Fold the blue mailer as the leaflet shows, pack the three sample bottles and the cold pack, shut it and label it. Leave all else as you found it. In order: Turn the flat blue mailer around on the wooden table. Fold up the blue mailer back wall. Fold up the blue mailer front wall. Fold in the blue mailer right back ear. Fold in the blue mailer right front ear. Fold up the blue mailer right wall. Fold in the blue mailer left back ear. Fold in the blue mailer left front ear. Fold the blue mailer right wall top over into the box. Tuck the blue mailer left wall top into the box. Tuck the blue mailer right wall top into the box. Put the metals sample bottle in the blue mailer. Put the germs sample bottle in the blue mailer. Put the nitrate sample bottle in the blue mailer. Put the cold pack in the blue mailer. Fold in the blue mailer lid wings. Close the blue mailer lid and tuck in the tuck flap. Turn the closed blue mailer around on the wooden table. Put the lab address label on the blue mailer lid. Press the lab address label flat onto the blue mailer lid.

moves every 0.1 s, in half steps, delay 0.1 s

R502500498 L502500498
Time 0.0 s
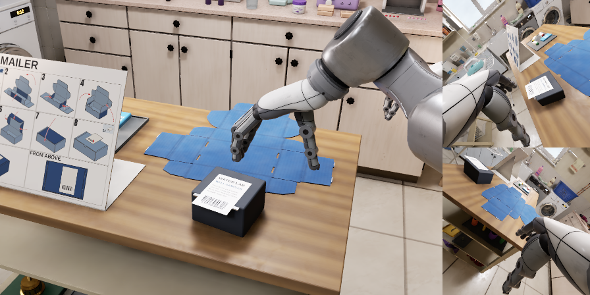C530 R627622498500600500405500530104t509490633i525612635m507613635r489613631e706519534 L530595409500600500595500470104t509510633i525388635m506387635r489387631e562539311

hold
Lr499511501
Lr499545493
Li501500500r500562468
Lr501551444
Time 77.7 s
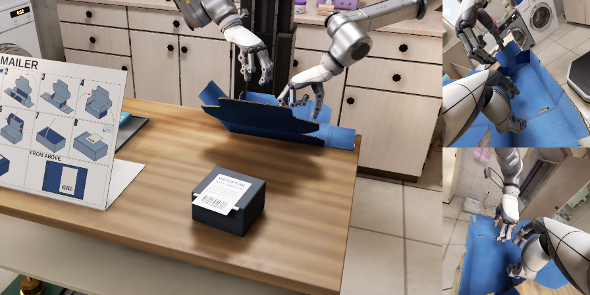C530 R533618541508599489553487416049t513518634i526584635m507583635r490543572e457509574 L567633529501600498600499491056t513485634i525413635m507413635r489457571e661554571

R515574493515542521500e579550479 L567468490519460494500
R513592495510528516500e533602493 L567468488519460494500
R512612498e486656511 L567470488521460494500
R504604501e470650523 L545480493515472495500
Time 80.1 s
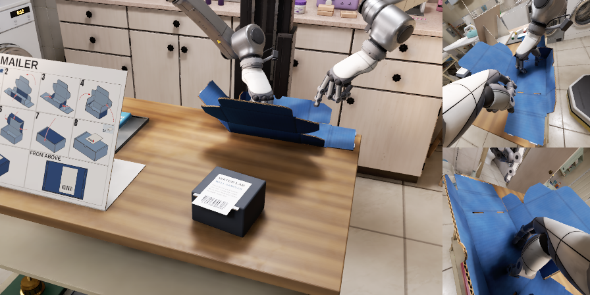C530 R535646539493600497529499404048t513518634i525582635m507583635r490543572e461543576 L586624527503598519595491529000t528412598i525389635m505460611r489457571e670543577

L504504491504496499500i500499500m500508489
L515518466516484497500i500499500m500507489
Ri502508501 L525530442527476494500m500506489
R501522506t500498500 L529534433531472494500i500498500m500503491
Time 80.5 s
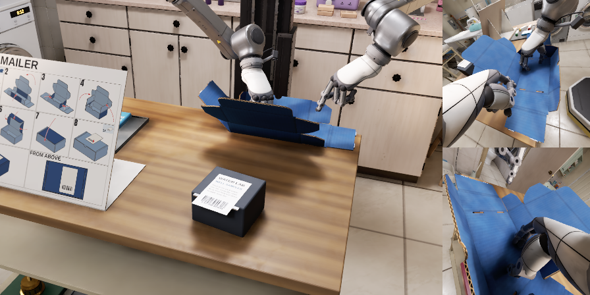C530 R535646539493600497529499404048t513519634i525583635m507583635r490543572e461543576 L589627520502595531592485538000t528412598i525385634m506469597r489457571e666546573

L529532431531470494500m500501493
L527530433531470492500m500500495
Ri502509501 L521530434529472492500m500499495
L508532441527474492500m500499496
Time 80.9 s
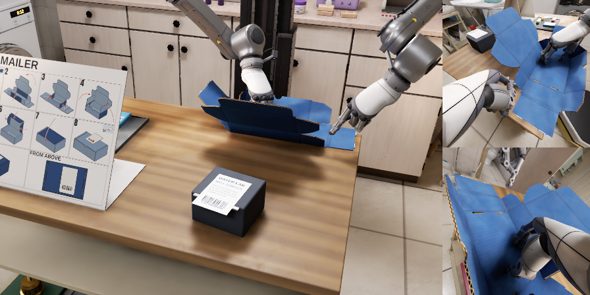C530 R535646539493600497529499404049t513518634i525582635m507583635r490543572e461543576 L595633506497585553580470552000t528412599i525383633m506470588r489457571e653553563

L484534460523478493500m500498496
L444530495m500498496
Ri502510501 L424524518502498498500m500498496
L450514516m500498496
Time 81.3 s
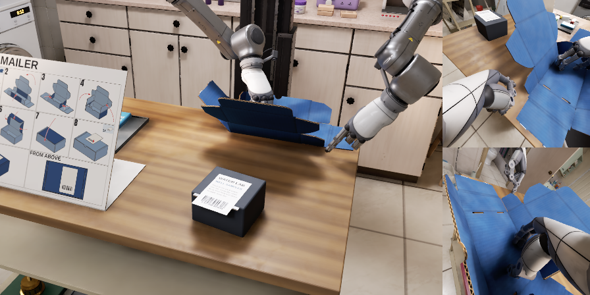C530 R535646539493600496529499404049t513518634i525582635m507583635r490543572e461543576 L585639503493578562574462555000t528412599i525383633m506468584r489457571e642558558

L485506505m500498496
Lm500498496
Rt500497501i503510502 Lm501498496
Lm501498496
Ri503511501 Lm500498496
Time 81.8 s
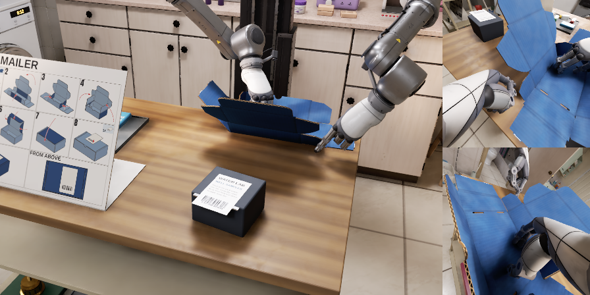C530 R535646539493600496529498404048t513518634i526582636m507583635r490543572e461543576 L583640504493578562574462556000t528412599i525383633m506465581r489457571e641559558

Lm500498496
Ri503512500 L502504500m500498495
hold
Lm501498496
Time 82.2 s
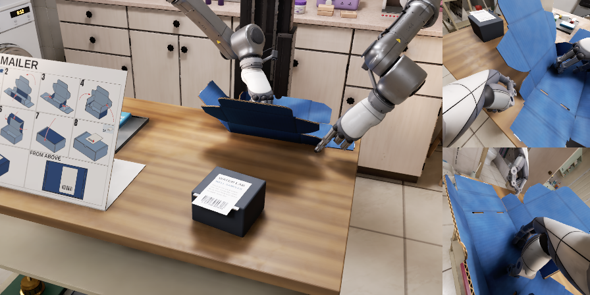C530 R535646539493600497529499404048t513519634i526583636m507583635r490543572e461543576 L583640504493578562574462556000t528412599i525383633m505464578r489457571e641559558

Ri502512501 L498502500m501498496
hold
L506496517498500498500m500498496e522486506
Rt499496500 L515488542495498497500m500498496
L517482554488498492500m500498496
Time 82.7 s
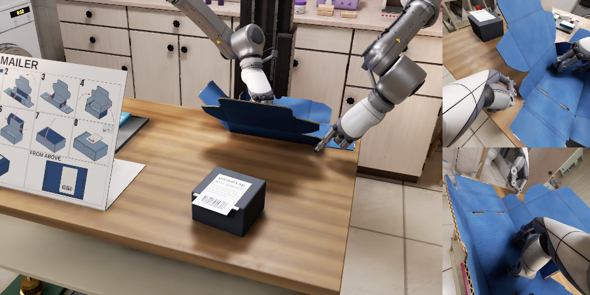C530 R535646539493600497529499404049t513518634i526583636m507583635r490543572e461543576 L584639507494579561574462556000t528412599i525383633m505462575r489457571e647556561

L510480549481500488500m501497496
L498482541476504484500i501502501
Rt499496500i501512500 L491486535476506483500i501503501m501497497
L486488531474506483500
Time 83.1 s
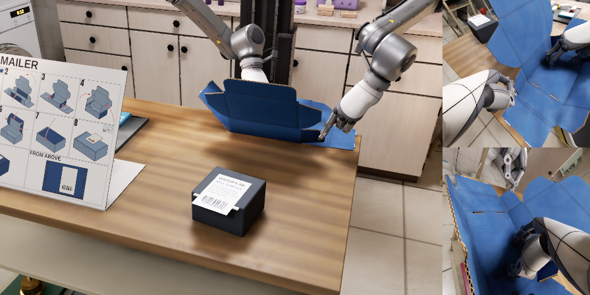C530 R535646539493600496529498404049t513518634i526583636m507583635r490543572e461543576 L586635516503588547571464561000t528412599i525383633m506459572r489457571e658548567

L484490530472506483500i502504502m500498498
L482492530472506483500m500499498
L479494529472504483500i502504501
L470502535474500493500
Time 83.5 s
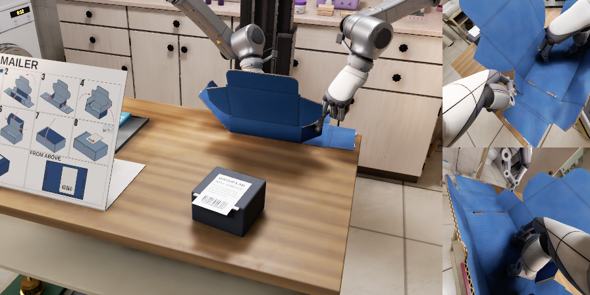C530 R535646539493600497530499405049t513518634i526584635m507583635r490543572e461543576 L583632522517595527568469566000t528412599i525384634m506457570r489457571e662548570

L460512543481494506500t501497495
L453524538484494513500i501501500
L448534525485498515500i500499500
L449542509484502513500i500496498
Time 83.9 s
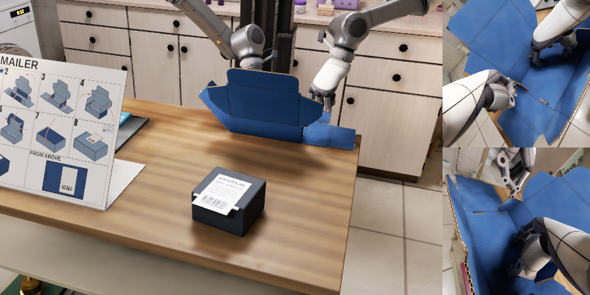C530 R535646539493600497530499405049t513518634i526584635m507583635r490543572e461543576 L574635529512598513567483572000t528413600i525386634m506457570r489457571e662560576

L454550493484502513500i501493497
L471540490490500510500i501494497
Li501494497
Ri502512501 L500506498i501494498
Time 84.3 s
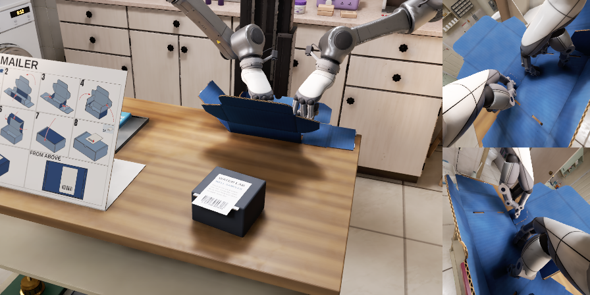C530 R535646539493600497530499405049t513518634i526584635m507583635r490543572e461543576 L565643528504600504568494573000t528412598i525382633m506457570r489457571e659569580

hold
Li501499500
Rt499495500 L500502500i500506502
L505494532i500506503
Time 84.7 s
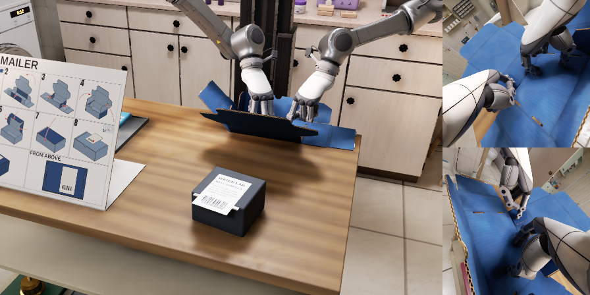C530 R535646539493600497530499404049t513518634i526584635m507583635r490543572e461543576 L565643528503600504568495573000t529410596i526379631m506456569r489457571e659569580

L512482577i499506503e534492534
L522460587498500500500i499506503
L531438569496502503500i499505502
Rt499496501 L545450548487506515500i500502501
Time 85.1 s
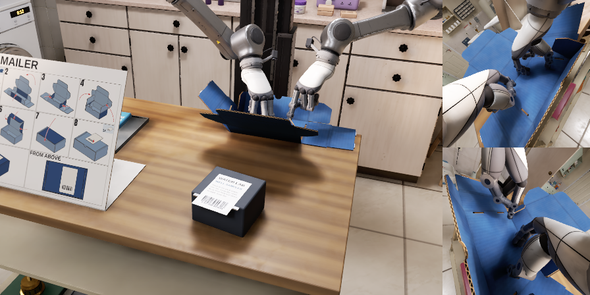C530 R535646539493600496529498404050t513517634i526584635m507583635r490543572e461543576 L569635542503600502568496573000t528412597i525384634m506457569r489457571e668565588

L560482534477510527500
L570502530470512533500i500502501
Rt499497500 L570510530468514535500
L575518546475512526500
